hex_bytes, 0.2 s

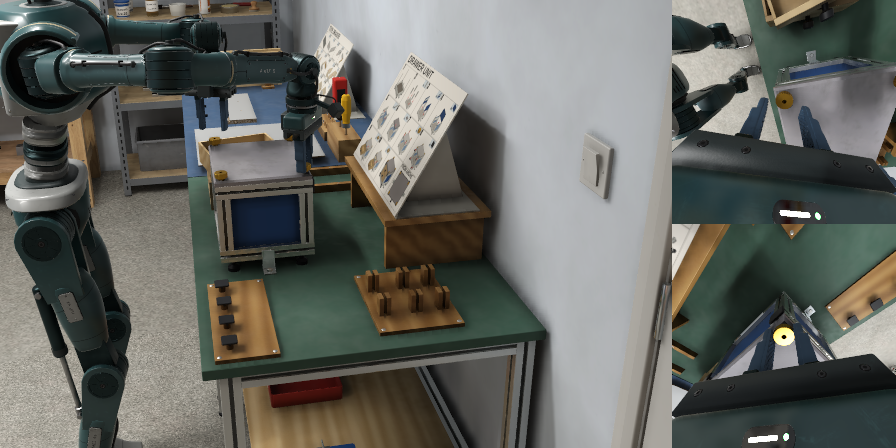R -77 585 1637, 0 100 0, -33 0 -94, 27. L -298 551 1829, -1 100 1, 98 1 -21, 44. Base. Camera 1641, -1 41 91, 100 2 0

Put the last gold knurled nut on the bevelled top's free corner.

800800800800800D78FFF8008008008008008009A4800800800
